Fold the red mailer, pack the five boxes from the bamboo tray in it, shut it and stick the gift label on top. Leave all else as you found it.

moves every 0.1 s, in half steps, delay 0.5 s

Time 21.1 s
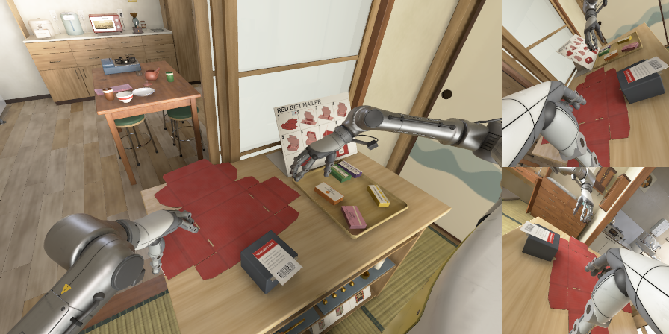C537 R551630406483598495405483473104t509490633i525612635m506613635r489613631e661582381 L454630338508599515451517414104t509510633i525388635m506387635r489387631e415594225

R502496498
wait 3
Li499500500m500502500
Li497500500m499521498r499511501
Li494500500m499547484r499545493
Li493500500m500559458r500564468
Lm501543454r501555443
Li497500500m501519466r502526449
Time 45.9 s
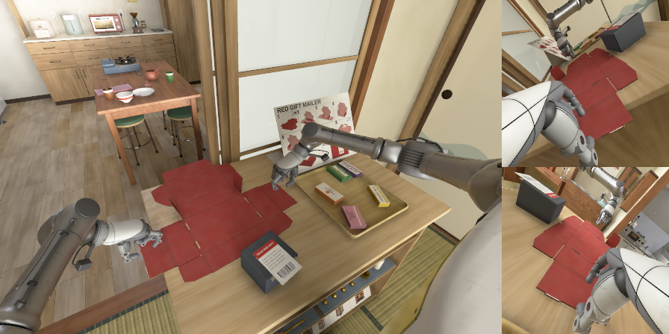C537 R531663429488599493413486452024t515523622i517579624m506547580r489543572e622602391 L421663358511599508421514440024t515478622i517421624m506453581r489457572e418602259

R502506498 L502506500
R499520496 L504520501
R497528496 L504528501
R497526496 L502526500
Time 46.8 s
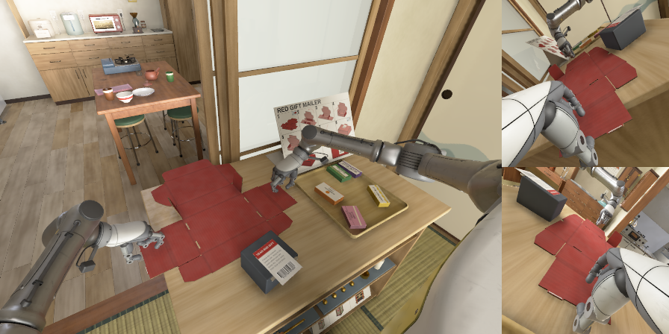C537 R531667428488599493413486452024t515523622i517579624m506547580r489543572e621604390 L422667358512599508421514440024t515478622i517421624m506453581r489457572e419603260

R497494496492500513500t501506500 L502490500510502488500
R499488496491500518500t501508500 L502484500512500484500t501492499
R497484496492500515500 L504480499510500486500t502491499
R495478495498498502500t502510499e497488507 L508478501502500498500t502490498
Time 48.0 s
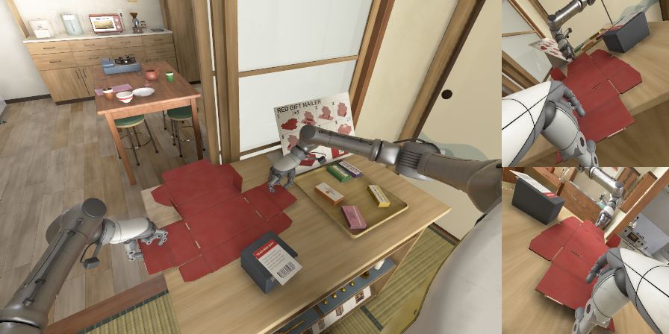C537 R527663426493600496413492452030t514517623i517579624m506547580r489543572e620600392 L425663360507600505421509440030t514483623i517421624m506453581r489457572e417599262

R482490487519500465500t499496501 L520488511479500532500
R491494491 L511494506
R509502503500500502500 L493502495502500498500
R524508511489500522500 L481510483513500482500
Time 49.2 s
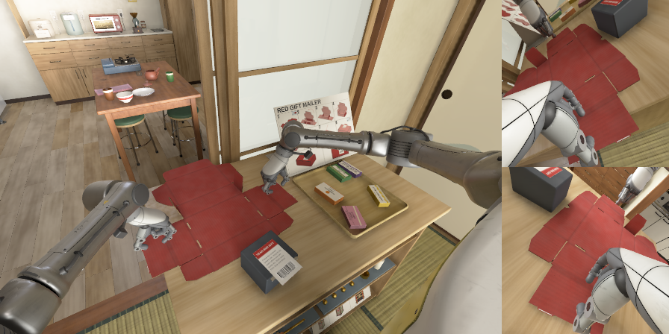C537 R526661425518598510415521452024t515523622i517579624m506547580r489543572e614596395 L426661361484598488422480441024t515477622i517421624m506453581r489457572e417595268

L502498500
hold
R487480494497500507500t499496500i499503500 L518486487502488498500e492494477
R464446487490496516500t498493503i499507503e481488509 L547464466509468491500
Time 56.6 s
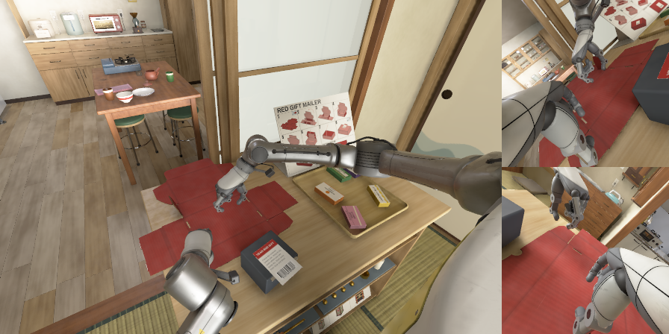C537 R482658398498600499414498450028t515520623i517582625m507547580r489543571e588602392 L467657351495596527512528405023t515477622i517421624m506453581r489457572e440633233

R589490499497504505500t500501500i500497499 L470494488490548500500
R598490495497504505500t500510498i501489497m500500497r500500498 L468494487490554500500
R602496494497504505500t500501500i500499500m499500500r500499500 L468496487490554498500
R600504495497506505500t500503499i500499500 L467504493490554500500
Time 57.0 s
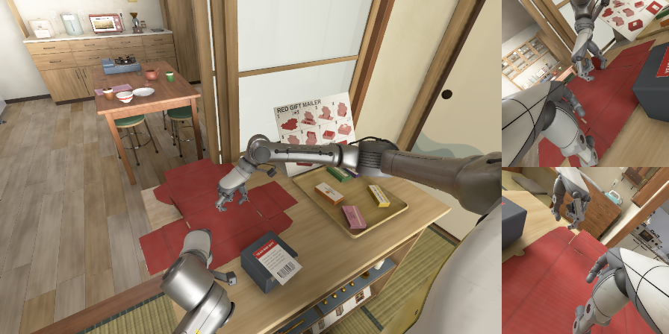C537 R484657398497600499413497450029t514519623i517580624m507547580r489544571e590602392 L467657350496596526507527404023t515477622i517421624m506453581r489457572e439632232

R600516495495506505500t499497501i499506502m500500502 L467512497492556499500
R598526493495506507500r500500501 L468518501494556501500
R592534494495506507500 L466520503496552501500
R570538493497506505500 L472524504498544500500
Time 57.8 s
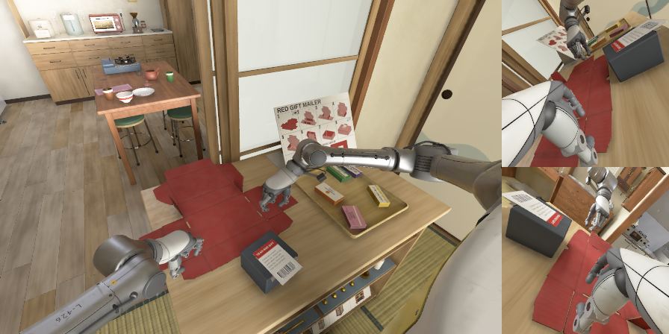C537 R522659397489599496411489457024t515523622i517578624m507547581r489543571e629603388 L455660347508599512440515421023t515477622i517421624m506453581r489457572e411586242

R486506490 L515508508
hold
R495502493 L504502499
R484502488 L491502491
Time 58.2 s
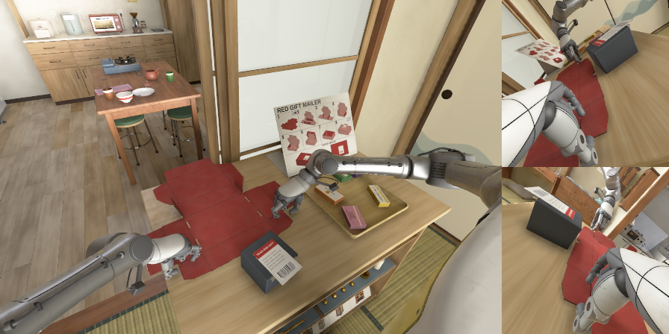C537 R529667396487599494410486459024t515523622i517579624m507547581r489543572e639605384 L452667348511599510424514436023t515477622i517421624m506453581r489457572e410581251

R471502482t501503500 L477502481500498500500
R464502477500498500500t501505500 L468502477t500498500
R464502475t501506500 L468502475500498498500e497494480
R462502476 L470502474
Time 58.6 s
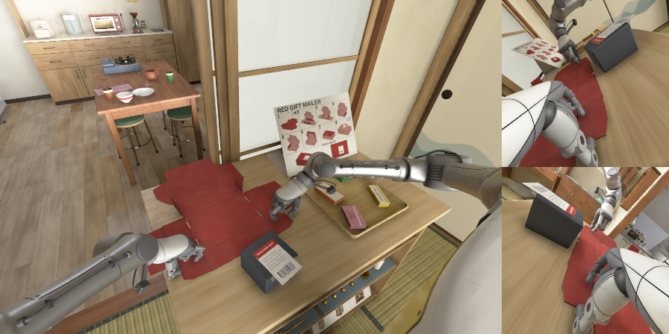C537 R528668395487599495410486459026t515521622i517579624m507547581r489543572e637607383 L453668349510599509424514436026t515479622i517421624m506453581r489457572e410583254

R462502476498498502500t501506500 L470500476t500498500
R464502475t501506500 L470500476500498500500
R466502477t501507500 L470502476
R484502488t501507500 L475502480t501496500
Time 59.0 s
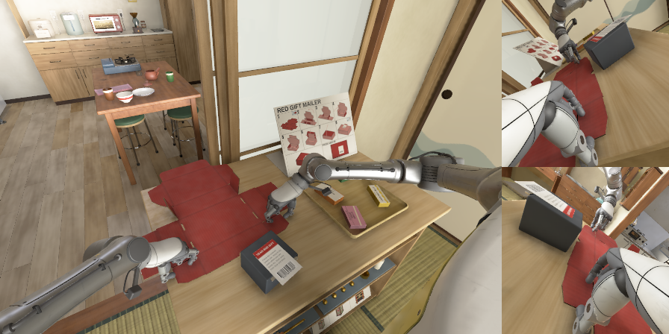C537 R522669391488599495410487459027t515520622i517579624m507547581r489543572e632609384 L448669345510599509425514435025t515478622i517421624m506453581r489457572e410582250

R502500500t501507500e499494504 L481500485
R509500505 L491500491
Lt500500501
Rt500497500 Lt500502500
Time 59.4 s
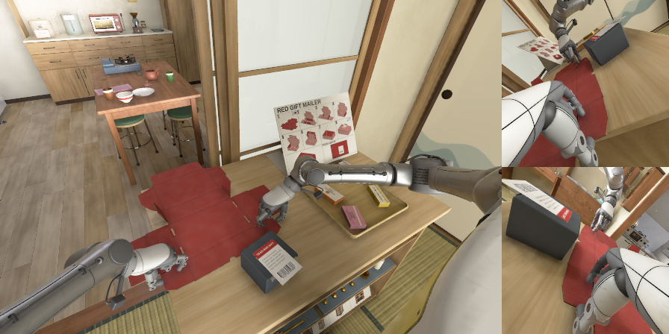C537 R515669387488599494410486458026t515521622i517579624m507547581r489543572e627612384 L441669340510599509426514435025t515479622i517421624m506453581r489457572e409581245

Rt499496500
R502494500 L500498498500498500500
R495470507t499494501i500503500 L498498498502486500500
R484448515502498500500t498492503i499507502 L495498497504472499500
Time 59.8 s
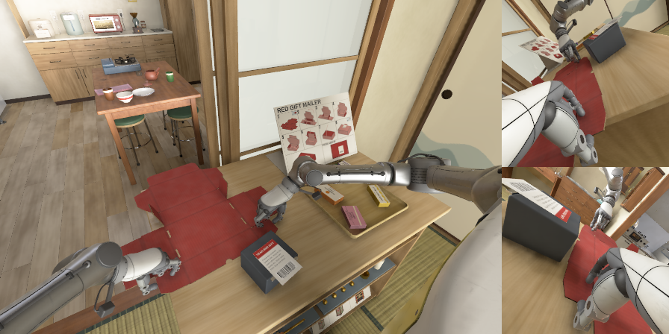C537 R515669388487599494410486458019t516527622i517579624m507547581r489543572e627611385 L438669338510599509426514435022t515475622i517421624m506453581r489457572e409581243

R450446516504496497500t498490506i500510506 L495498493504464499500e496478476
R417460515503494493500t497488509i499511509 L493498493506462499500e495472483
R397474512503494491500t497490509i500506509 L493498495506462499500e499486478
R390480509505494491500t497487505i500507505 L495498495506464497500
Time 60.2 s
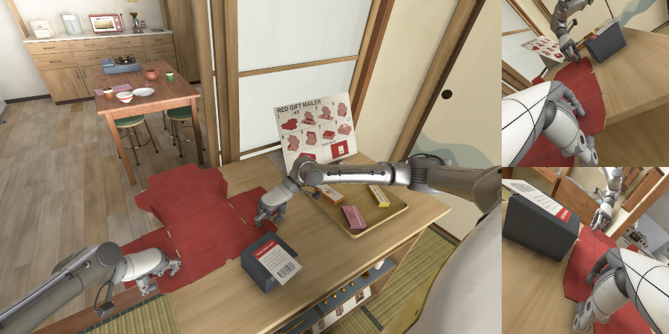C537 R515668388487599494410486458023t515524622i517579624m507547581r489543572e627611385 L438669338511599509427514434024t515477622i517421624m506453581r489457572e409581243

R390482507505494493500t498488502i501509503 L501496494508464497500
R392484507507494493500t499493500i500508501 L501498492508464499500
R395492504505494495500t500499500 L497498492508462499500
R399502501505494495500 L495498495506462499500
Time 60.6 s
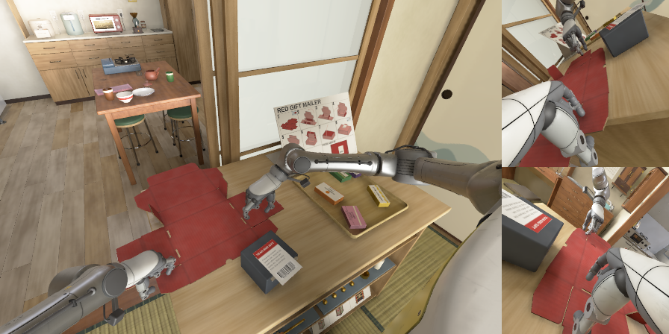C537 R503659391490599495411489455042t513511630i516591631m507547581r489543572e617607389 L436669338508599514445516418024t515477622i517421624m506453581r489457572e408576238

R406518496 L493500495506462499500
R412530493504500499500 L493500497506462501500
R420540490 L495498495506462501500
R429542487 L497498494508462501500
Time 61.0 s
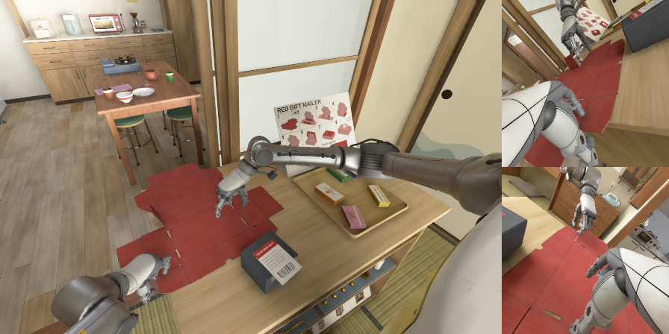C537 R477656393497600497413496450058t510500634i516601636m507547581r489543572e585602391 L436668337506598520471521407024t515477622i517421624m506453581r489457572e414592223

R458538488 L497504494514468502500
R488528490 L499510494523472505500
R507516495 L499512492529476506500
R510516497500500500500 L499514492529478506500
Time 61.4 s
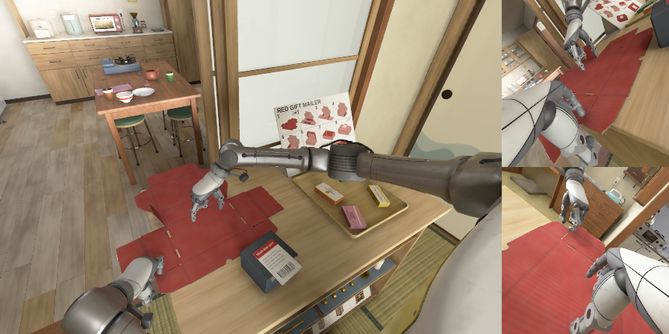C537 R458662392499600498414499449057t511501634i516601636m507547581r489543572e562601384 L434668336501597524496524403024t515477622i517421624m506453581r489457572e425609214

Ri501500500 L499510492519486505500
Rt500502501 L499506496
Ri502499500
hold
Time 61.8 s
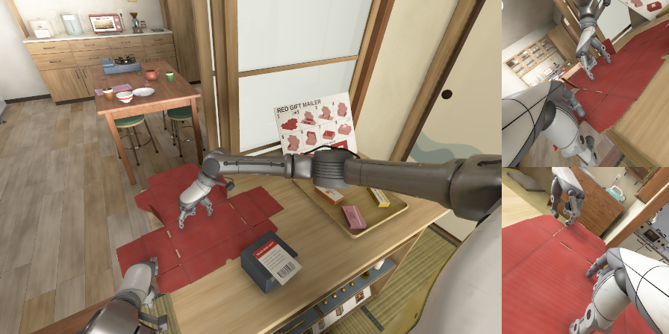C537 R452666390499600500414499449059t510499633i516601636m507547581r489543572e555601379 L433669336495594535514535407024t515477622i517421624m506453581r489457572e437622209

hold
Rt500503500
L509498503
Rt500504500 L520498509502500500500
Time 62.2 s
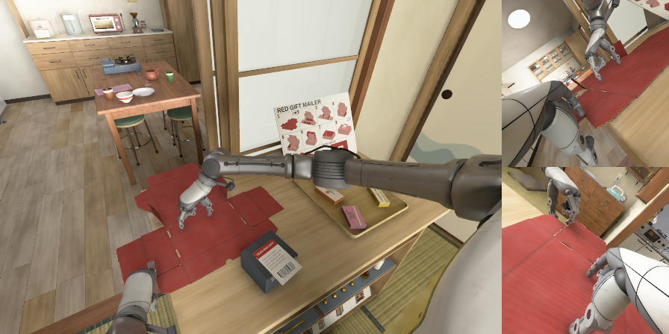C537 R452666390499600500414500449059t510500634i515602635m507547581r489543572e554601379 L432671335490589544520545413024t515477622i517421624m506453581r489457572e453634204

Ri502499501 L531500516
L535500517502500500500
Ri502498501 L528492514
L515478508
Rt500504501 L507468503
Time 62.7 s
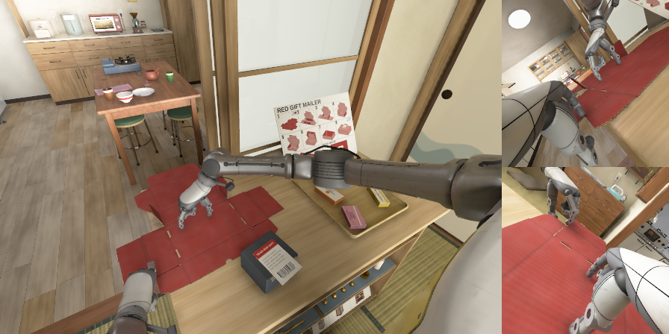C537 R452666390500600500414500449059t510500634i516602635m507547581r489543572e554601379 L433671335490589544520546413024t515477622i517421624m506453581r489457572e453635205

L502466502
Ri503497500 L511470504502500502500
Rt501505501 L528480508506500501500e511510504
L543490514506500501500e528522510
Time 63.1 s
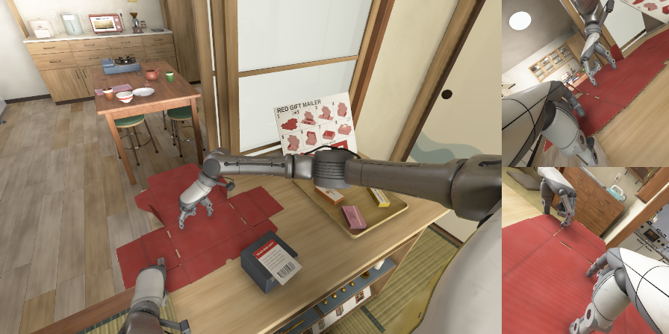C537 R453666390499600500414500449058t510500633i516602635m507547581r489543572e554601379 L439670338490588545520547414024t515477622i517421624m506453581r489457572e457639207

L547494519506500501500
Rt501506501 L550494523504500501500t500499500
Ri501497501 L550496525504500501500
L549492529504502501500
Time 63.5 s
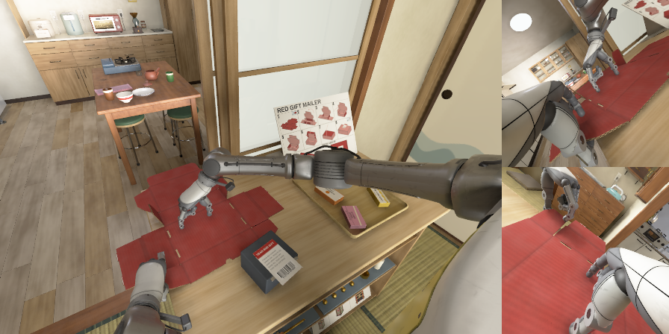C537 R452666390500600500414500449059t510500634i516602635m507547581r489543572e554601379 L440664339489588547520548414024t515478622i517421624m506453581r489457572e456638207

L548486533504500501500t501496500
Rt501506500i499499501 L540474538504502499500t501494500
Rt501506500i499501500 L527460546504506499500t501492499
Ri499501500 L512452555502510500500t502490499r500500499
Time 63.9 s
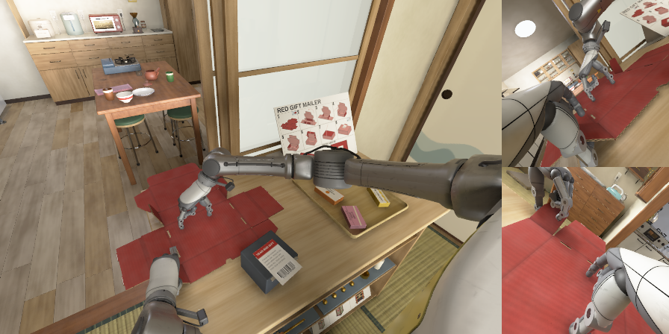C537 R452666390500600500414500449058t510500634i518601635m507547581r489543572e554601379 L448663342489586550519551416026t515479622i517421624m506453581r489457572e462643210

R506518497500500500500i500502500 L506456564500512500500t502487498
Ri500503500 L505468570500516498500t503484498
L505478574500518498500t503481497
Rt501503501i501503500 L505494572498518500500t502488497
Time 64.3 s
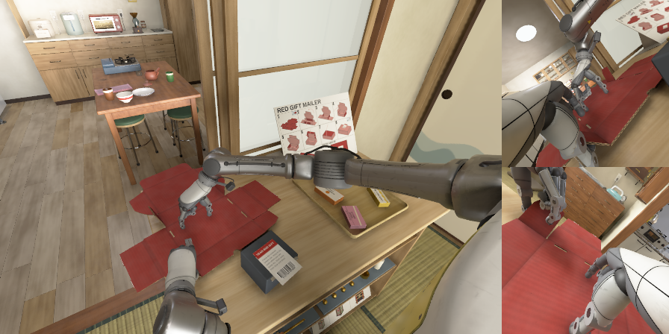C537 R453666390499600500414499449055t511501634i517598636m507547581r489543572e554601379 L458660350489585552518553417031t514484623i517421624m506453581r489456572e467647218

Rt500502501 L504506568498516500500t501494498
L504520564498516498500t500499500
Rt500501500i501503499 L505532556498514498500t500502501r500500501
L501540544500510500500t499504501
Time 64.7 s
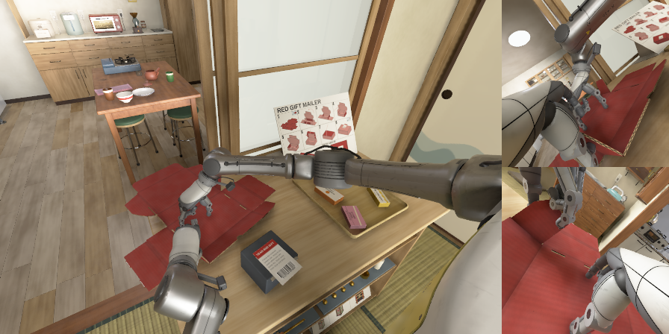C537 R452666390499600500414499448055t511502634i516599636m507547581r489543572e555601379 L459653361493584553511554416026t515479623i517421624m506453581r489456571e458645228

Rt500504500i501498500m500500498r500501499 L501546532500508500500t499505501
Rt500508501i501492501m500500496r500500497 L499536520t499506501
Rt500504501i500494501 L497522509498502500500t499505501
Rt500503500i500496500m500500497r500500497 L504492497t499505501
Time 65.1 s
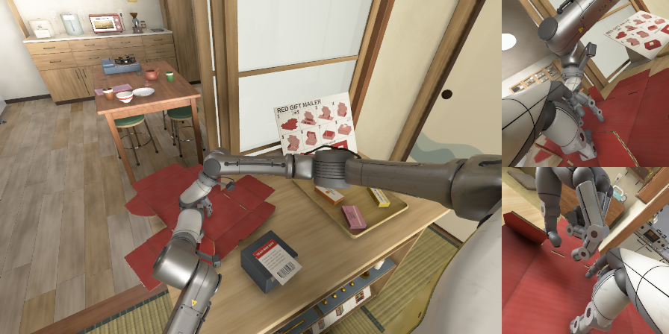C537 R453666390499600500414500449054t511503634i516600636m507547581r489543572e555601379 L460655376500586552499552414015t517469620i517421624m506453581r489456571e448639245

Rt500502500i500498500m500500497r500500497 L515454481
Rt500501500i501500500r500501498 L527434465
Rm500500499 L535440450496500501500
Rt500501500i500501500m500500501r500501501 L536464446494500499500t500501500e487492470
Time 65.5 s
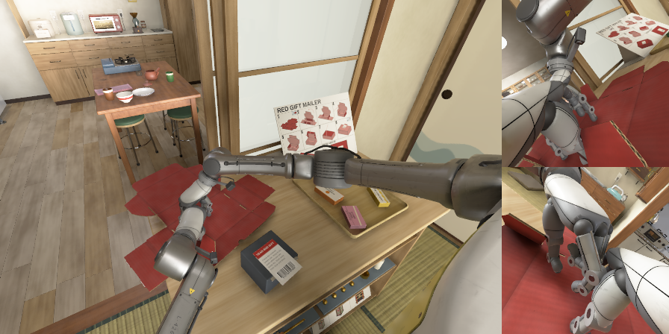C537 R453666391500600500414500448054t511504634i516600636m507547579r489544570e554601379 L460662382503585553495553415020t516473621i517421624m506453581r489456572e448639248

Rm500500502r500500502 L537484448492500499500e493496471
Rm500500503 L521488442486502500500e473478472
Rt500500501i500501500r500499502 L496476432476506504500
Ri500501500 L468460426470514505500
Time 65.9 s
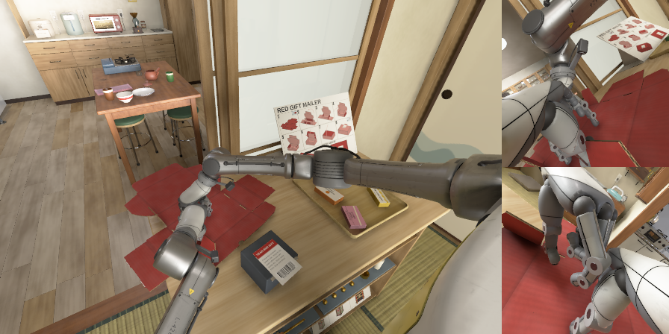C537 R452666390499600500414499448055t511502634i516598635m507547575r489544567e554601379 L463655379503585552495552415024t515478622i517421624m506453581r489456572e446638246

Rm500500501 L451454420465520507500
Rr500500501 L437464421468530513500t500499500
L427484422477544522500
Ri500502500m500500501 L422504425488554526500
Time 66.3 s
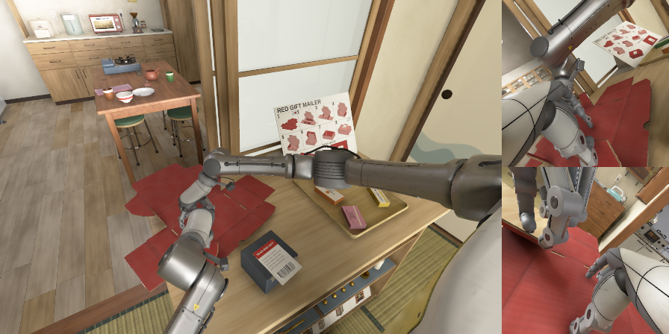C537 R453666390499600500414499448055t511502634i516599635m507547576r489544568e555601379 L469650367503588547494547412024t515478622i517421624m506453581r489456572e444636239

L418512428492558529500t500499500
L416514430495560531500
L414514430495560531500
L433510444496546525500
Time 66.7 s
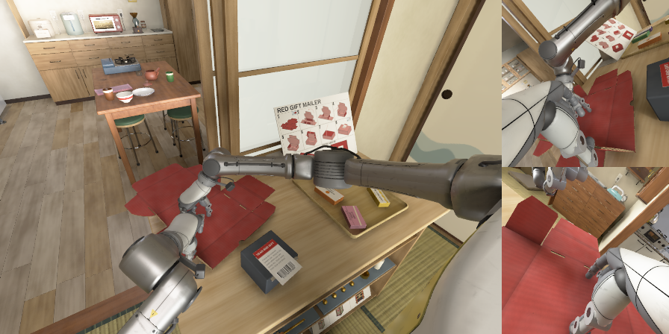C537 R452666390499600500414500448055t511502634i516598636m507547578r489543569e554601379 L461643350502596527480527406025t515479622i517421624m506453581r489456572e422611232

Ri500501500 L465504471498524512500
Rt500501500m500500499r500500499
hold
L500498502
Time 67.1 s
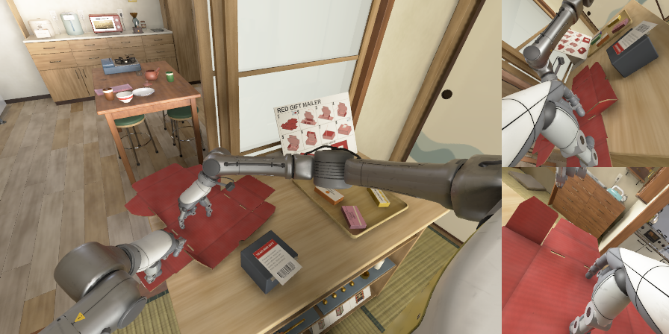C537 R452666390499600500414500448055t511502634i516598636m507547579r489543570e555601379 L442645333489597523436511424024t515477622i517421624m506453581r489456572e410571222

L517494516491496497500
L545490542481488493500
Ri500502500 L567486565474480490500
Rt500500499 L574484572472478488500
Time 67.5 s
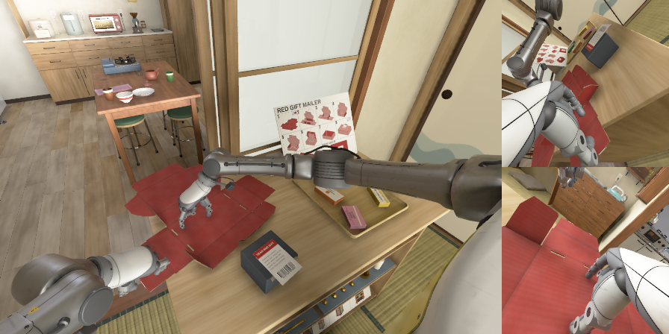C537 R452666390499600500414500448055t511502634i516598636m507547579r489543570e555601379 L435647327485596524424504435024t515477622i517421624m506453581r489456572e410566221

Rr500500501 L573488570472480490500
L571496566476482491500
Rm500500501 L557516556485486494500
Rt500500501 L538540537493494497500
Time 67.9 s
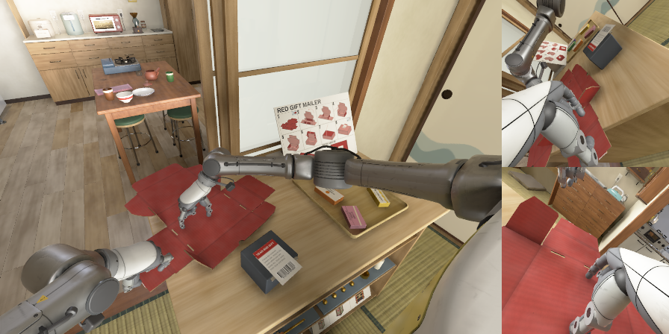C537 R452666390499600500414500448055t511502634i516598636m507547578r489543569e555601379 L439646331487598517426502432024t515477622i517421624m506453581r489456572e409568226

L514550512
L493544491
L480532475
L472522466
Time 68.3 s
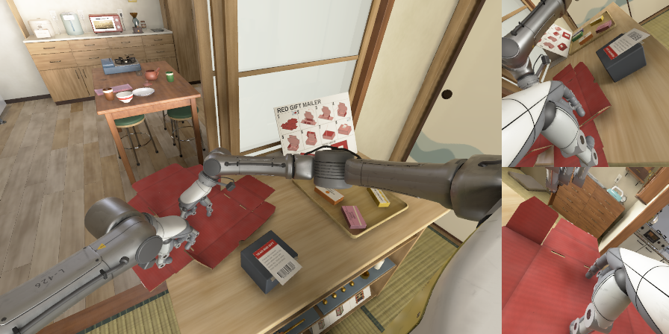C537 R452666390499600500414499448055t511502633i516599636m507547578r489543570e555601379 L455644346494600495438492422024t515477622i517421624m506453581r489456572e409580251

L472522462
L474528465
L479536469
L486540474
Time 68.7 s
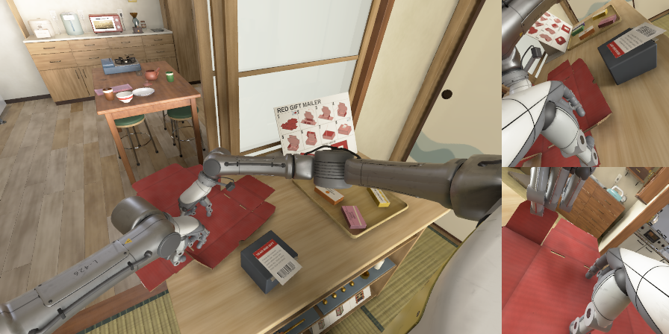C537 R452666390499600500414499448055t511502634i516598636m507547579r489543570e555601379 L458653348495600493439491421024t515477622i517421624m506453581r489456572e411585253

L491540479
L494536485
L498526490
hold
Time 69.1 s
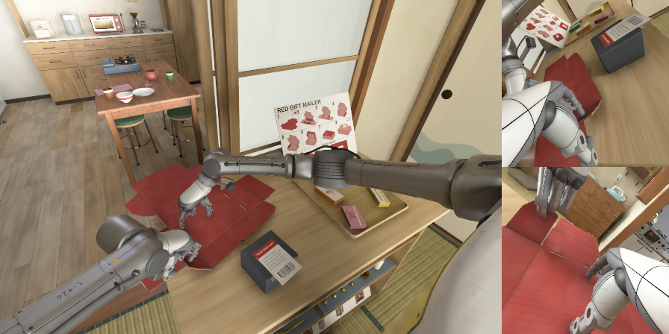C537 R452666390499600500414499448055t511502634i516598636m507547579r489543570e555601379 L452658341495600493439492421024t515477622i517421624m506453581r489456572e410584245

L504492501
L507472503
L513450508504492497500
L524436512511478492500
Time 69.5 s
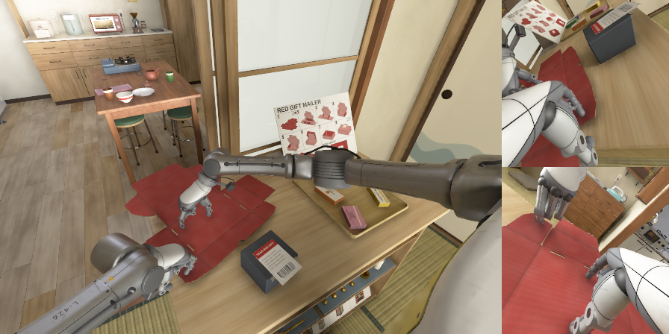C537 R452666390499600500414499448055t511502634i516598636m507547579r489543570e555601379 L449666336495600493439492421024t515477622i517421624m506453581r489456572e411587241

L535438517519468489500
L548450523521462489500
L559468531519460491500
L567490540517462493500
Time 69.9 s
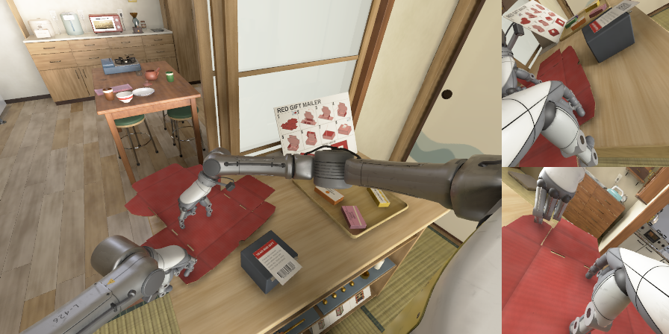C537 R452666390499600500414499448055t511502634i516598636m507547579r489543570e555601379 L450665336495600493439492421024t515477622i517421624m506453581r489456572e411587241

L572504546516464496500
L572512546514464498500
L572512546512464498500
L572514548512466498500
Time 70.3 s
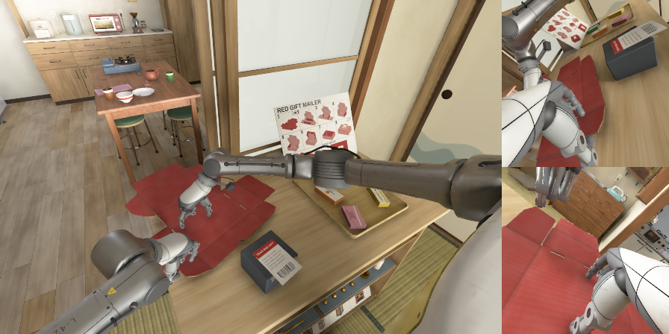C537 R452666390499600500414499448055t511502634i516598636m507547579r489543570e555601379 L456653340501600503455504411024t515477622i517421624m506453581r489456572e412590236

L558510538510474500500
L533506519506486501500
hold
hold
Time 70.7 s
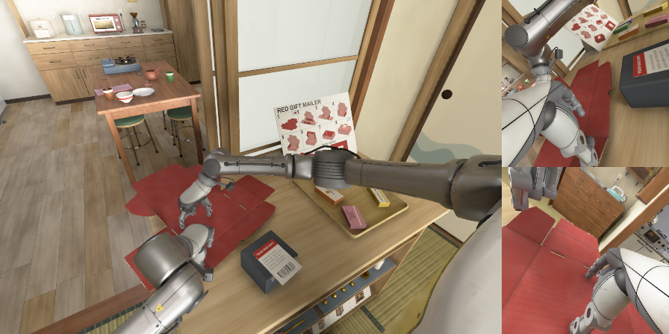C537 R452666390499600500414499448055t511502634i516598636m507547579r489543570e555601379 L470653349503599514480515403024t515477622i517421624m506453581r489456572e422612239

hold
hold
hold
hold
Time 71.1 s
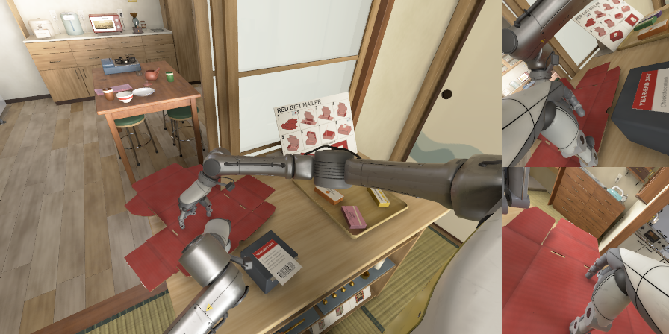C537 R452666390499600500414499448055t511502634i516598636m507547579r489543570e554601379 L480654356500598521498521402024t515477622i517421624m506453581r489456572e436629246

L500502500
hold
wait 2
R508506501 L503514506
R506498499 L505530507e508508501
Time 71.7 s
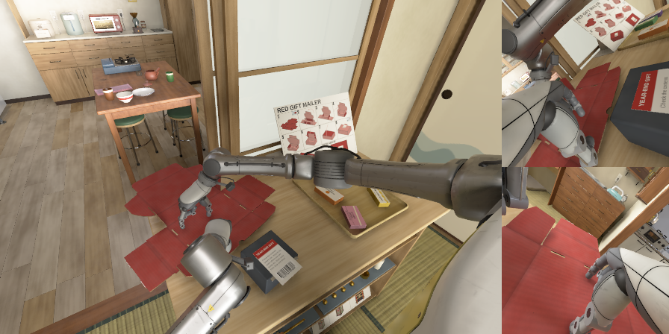C537 R452666390499600500414499448055t511502634i516598636m507547579r489543570e554601379 L480655356500598521498521402024t515477622i517421624m506453581r489456572e436630246

R492496499 L505540509502500500500e514514496
R480498501t500501500i501499500 L507538507e517516493
R482512499t500499500i501501500m500500501r500500501 L507534505e517514495
R494526499i500501500 L505530503502500500500e514510496
R504528499i500502500r500500501 L503526504
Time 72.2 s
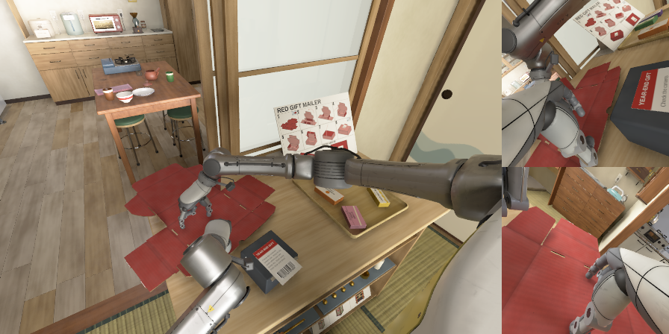C537 R453666390499600500414500448055t511502634i516599636m507547579r489543570e555601379 L480656356500598521498521402024t515477622i517421624m506453581r489456572e437630246

Rt500502500i499504500 L499522506
L494512511
Ri500505499 L490502514502500500500
Ri500506499 L491492507512500500500
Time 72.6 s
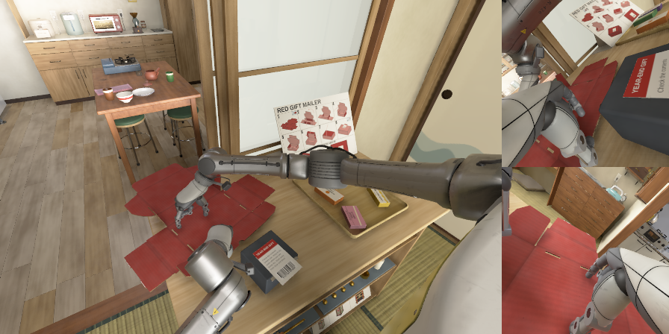C537 R449666390499600500414499449057t510500634i516599636m507547579r489543570e550600377 L481664358501598522498522402024t515477622i517421624m506453581r489456572e440633245

Rt501503500 L494484501522500501500
Ri499507499 L494482499522500501500
R504528499 L494482503518500499500
L493484505516500500500t500498500
